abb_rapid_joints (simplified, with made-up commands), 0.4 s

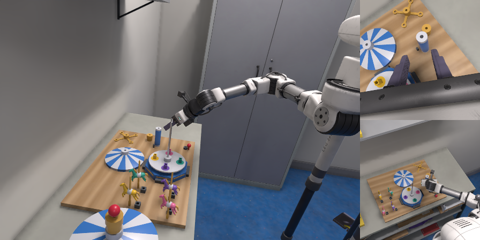R joints 79 91 -100 117 -135 64 74, 780 -213 153, 62 -26 -74, -38 -92 0, 43. Torso joints 677. Base. Camera 681 696 611, 6 -91 -42, -99 -12 12
MoveAbsJ [79.4,90.8,-99.8,117.4,-134.6,63.8,73.5], v10, fine, tool0;
g_MoveTo 42.7;
Set_torso [677.5];
Set_base [0.0,0.0,0.0];

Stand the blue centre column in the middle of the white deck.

MoveAbsJ [76.6,88.8,-100.9,108.9,-134.6,59.7,69.6], v150, fine, tool0;
